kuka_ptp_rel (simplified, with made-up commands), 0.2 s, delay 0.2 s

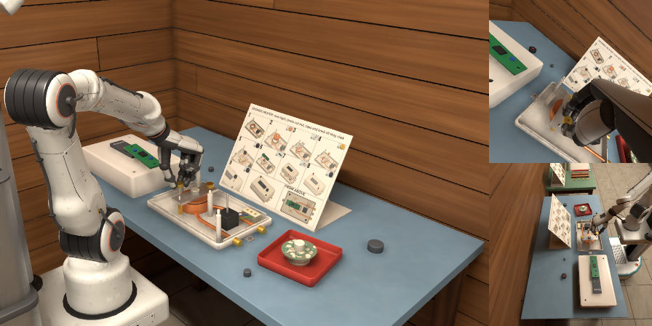R joints -31 -23 139 -41 39 39, 435 176 116, 1 1 -100, 100 5 1, 14, tips 21 48 176, 34 82 178, 9 84 177, -14 60 80, -31 60 72. Torso joints 441. Base. Camera -384 -929 787, 64 65 -41, 72 -70 2

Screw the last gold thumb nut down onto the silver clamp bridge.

PTP_REL {A1 -0.01, A2 0.14, A3 0.11, A4 -0.16, A5 -0.24, A6 0.34}
GRIP(0.4)
